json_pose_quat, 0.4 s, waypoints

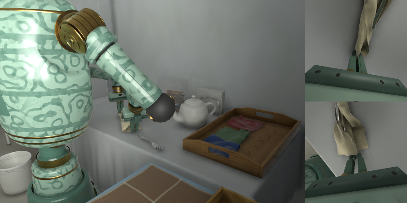R 359 -78 21, 16 35 -92, 90 -44 -1, 11. L 462 145 17, -2 -6 -100, -92 40 -1, 4. Base. Camera -332 -884 495, 68 66 -31, 69 -72 -5
{"right": {"position": [0.359, -0.078, 0.021], "rotation": [0.107, -0.833, -0.517, -0.164], "gripper": 0.011}, "left": {"position": [0.462, 0.145, 0.017], "rotation": [0.023, 0.546, -0.837, 0.019], "gripper": 0.004}, "base": [0.000, 0.000, 0.000]}

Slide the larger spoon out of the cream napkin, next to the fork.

{"right": {"position": [0.355, -0.089, 0.021], "rotation": [0.106, -0.833, -0.519, -0.162], "gripper": 0.009}, "left": {"position": [0.462, 0.146, 0.016], "rotation": [0.021, 0.546, -0.837, 0.018]}}
